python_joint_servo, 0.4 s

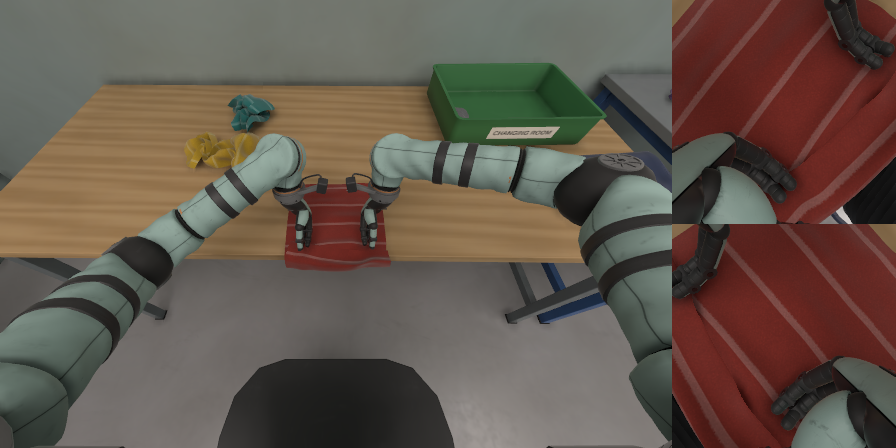R joints 80 40 -80 86 124 -93 82, 429 -76 28, -78 1 -62, 62 13 -77, 27, tips 12 18 104, 18 60 105, 4 56 103. L joints 56 26 -41 86 118 -139 104, 424 74 31, -78 0 -62, -62 13 78, 29, tips 13 -19 105, 18 -60 105, 4 -59 105. Torso joints 224. Base. Head 0 48. Camera 146 0 534, 55 0 -84, 0 -100 0
right.servo_j([1.388, 0.700, -1.404, 1.500, 2.162, -1.628, 1.440])
right.gripper.move(0.027)
right.move_thumb(0.012, 0.018, 0.104)
right.move_index(0.018, 0.060, 0.105)
right.move_middle(0.004, 0.056, 0.103)
left.servo_j([0.970, 0.453, -0.718, 1.509, 2.067, -2.419, 1.814])
left.gripper.move(0.029)
left.move_thumb(0.013, -0.019, 0.105)
left.move_index(0.018, -0.060, 0.105)
left.move_middle(0.004, -0.059, 0.105)
torso.move(0.224)
base.move(0.000, 0.000, 0.000)
head.move(-0.001, 0.839)

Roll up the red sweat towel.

right.servo_j([1.388, 0.704, -1.404, 1.510, 2.168, -1.628, 1.445])
right.gripper.move(0.033)
right.move_index(0.018, 0.060, 0.106)
right.move_middle(0.005, 0.068, 0.105)
left.servo_j([0.980, 0.472, -0.737, 1.527, 2.087, -2.402, 1.823])
left.gripper.move(0.028)
left.move_index(0.018, -0.060, 0.106)
left.move_middle(0.003, -0.060, 0.105)
head.move(-0.002, 0.839)
